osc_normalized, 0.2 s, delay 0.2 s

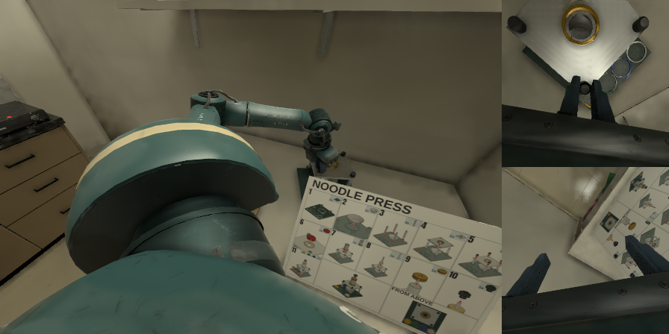R 407 -91 360, 0 0 -100, 0 100 0, 110. L 493 429 147, 34 1 -94, 4 -100 0, 16. Base. Head 66 42. Camera 63 77 589, 30 69 -66, 92 -40 0

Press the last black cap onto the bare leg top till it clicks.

[0.000, 0.000, 0.000, 0.000, 0.000, 0.000, -1.00, 0.000, 0.000, -0.033, 0.000, 0.000, 0.000, 0.99, 0.000, 0.000, 0.000, 0.000, 0.000]
